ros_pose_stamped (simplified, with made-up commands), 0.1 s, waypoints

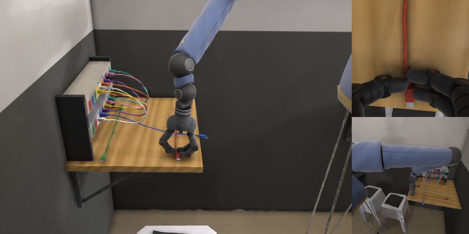R 585 -406 862, 9 2 -100, -100 4 -9, 2, tips 0 -15 158, 15 4 159, -15 15 160. Base. Camera 593 594 1557, 0 -88 -47, -100 -1 1
pose: {position: {x: 0.5849, y: -0.4062, z: 0.8619}, orientation: {x: -0.692, y: 0.720, z: -0.025, w: 0.039}}
gripper: {position: 0.0017}
thumb: {thumb_x: 0.0000, thumb_y: -0.0150, thumb_z: 0.1577}
index: {index_x: 0.0152, index_y: 0.0041, index_z: 0.1587}
middle: {middle_x: -0.0152, middle_y: 0.0145, middle_z: 0.1595}
base: {forward: 0.0000, left: 0.0000, turn_left: 0.000}

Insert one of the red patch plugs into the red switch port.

pose: {position: {x: 0.5848, y: -0.3851, z: 0.9169}, orientation: {x: -0.692, y: 0.720, z: -0.025, w: 0.037}}
gripper: {position: 0.0000}
thumb: {thumb_x: 0.0000, thumb_y: -0.0098, thumb_z: 0.1550}
index: {index_x: 0.0152, index_y: 0.0016, index_z: 0.1577}
middle: {middle_x: -0.0152, middle_y: 0.0094, middle_z: 0.1572}
base: {forward: 0.0004, left: -0.0001, turn_left: 0.001}
